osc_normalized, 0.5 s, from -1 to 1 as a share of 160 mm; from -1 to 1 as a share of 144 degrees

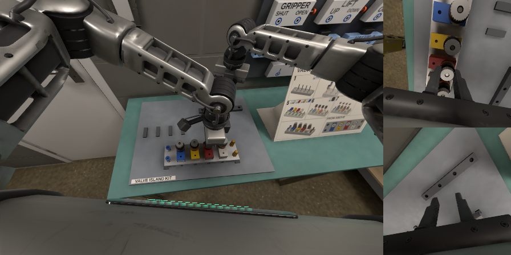R 530 -106 964, 0 0 -100, -30 -95 0, 34. L 315 -43 930, 0 0 -100, 100 10 0, 25. Base. Head 4 57. Camera 110 5 1330, 54 4 -84, 7 -100 0

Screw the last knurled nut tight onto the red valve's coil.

[0.000, 0.000, 0.000, 0.000, 0.000, 0.000, 0.37, 0.002, 0.001, 0.000, 0.000, 0.000, 0.071, 0.37, 0.000, 0.000, 0.000, 0.000, 0.000]
